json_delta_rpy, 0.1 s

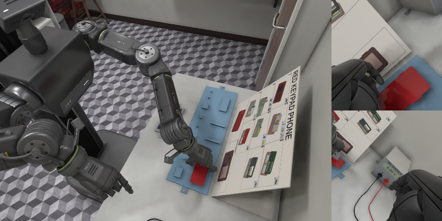R 474 -287 239, 0 0 -100, 100 0 0, 61, tips 13 -11 103, 13 89 104, 5 37 63, -9 34 56, -18 33 50. L 650 -82 20, -1 0 -100, -100 0 1, 35, tips 13 -7 93, 12 -72 94, 6 -37 62, -8 -34 55, -18 -33 50. Camera 702 -399 760, -28 55 -78, 93 37 -7

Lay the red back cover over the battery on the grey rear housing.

{"left": {"position": {"x": 0.2, "y": 0.1, "z": -2.6}}}
